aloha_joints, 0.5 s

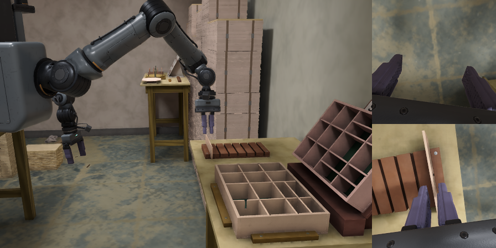R joints -21 130 -18 93 -61 34 81, 317 -648 939, -24 -8 -97, -32 95 0, 16. L joints 84 15 -108 103 -64 -10 -94, 390 -5 747, 1 -14 -99, -100 -1 -1, 94. Torso joints 324. Base. Camera -871 -855 1291, 94 23 -26, 24 -97 -1
[1.463, 0.262, -1.886, 1.794, -1.110, -0.177, -1.638, 1.00, -0.373, 2.272, -0.319, 1.616, -1.066, 0.592, 1.409, 0.17, 0.324, 0.000, 0.000, 0.000]

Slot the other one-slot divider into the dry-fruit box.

[1.463, 0.263, -1.886, 1.794, -1.110, -0.177, -1.638, 1.00, -0.422, 2.235, -0.300, 1.605, -1.040, 0.555, 1.423, 0.17, 0.324, 0.000, 0.000, 0.000]
